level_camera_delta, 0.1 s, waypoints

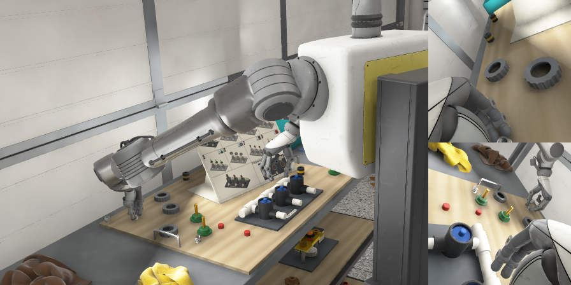R 172 616 1532, 0 100 0, -98 0 -22, 38, tips 14 23 134, 26 77 135, 7 77 135, -11 43 69. L -322 708 1501, 0 100 0, -24 0 -97, 15, tips 16 -33 134, 26 -65 135, 6 -65 135, -11 -43 71. Base. Camera 741, -2 30 95, 100 7 0

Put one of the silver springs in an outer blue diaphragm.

R476476513500510500502t500500500i500501500m500501500r500500501 L500500500500500501494t500497500i500504500m500504500r500500500 B500500499
